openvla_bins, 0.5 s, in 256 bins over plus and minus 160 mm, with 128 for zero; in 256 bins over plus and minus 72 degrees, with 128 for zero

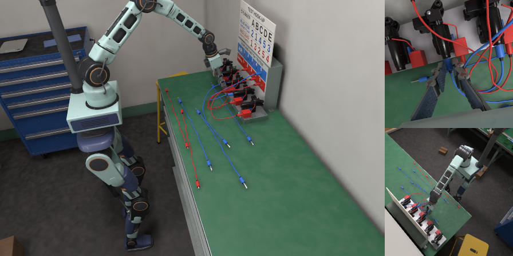R 163 -255 1581, 34 67 66, 24 61 -75, 18. Base. Camera 1772, -6 -77 -64

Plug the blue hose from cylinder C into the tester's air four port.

118 116 115 127 128 128 31 128 128 128
